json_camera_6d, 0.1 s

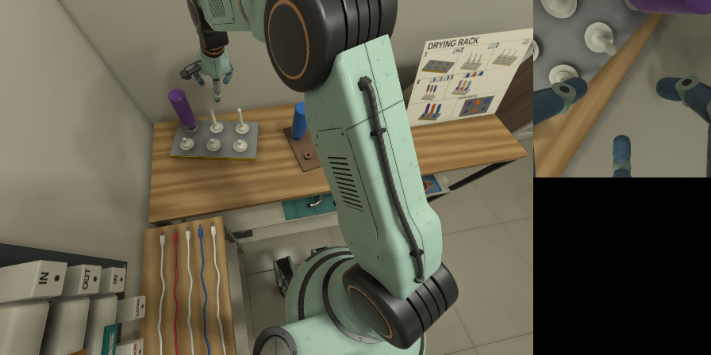R -165 -290 689, -19 25 95, -22 -95 20, 68, tips 0 -42 146, 36 21 146, -37 21 147. Base. Head -14 64. Camera 1507, 0 -44 -90
{"arm": {"position": [-0.165, -0.290, 0.689], "rotation": [-0.958, 0.168, -0.231, -0.216, -0.955, 0.205], "gripper": 0.068, "thumb": [0.000, -0.042, 0.146], "index": [0.036, 0.021, 0.146], "middle": [-0.037, 0.021, 0.147]}, "base": [0.000, 0.000, 0.000], "head": [-0.251, 1.119]}

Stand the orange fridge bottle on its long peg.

{"arm": {"position": [-0.110, -0.295, 0.692], "rotation": [-0.951, 0.201, -0.234, -0.253, -0.942, 0.221], "gripper": 0.068, "thumb": [0.000, -0.042, 0.146], "index": [0.036, 0.021, 0.146], "middle": [-0.037, 0.021, 0.147]}, "base": [0.000, 0.000, 0.000], "head": [-0.251, 1.118]}
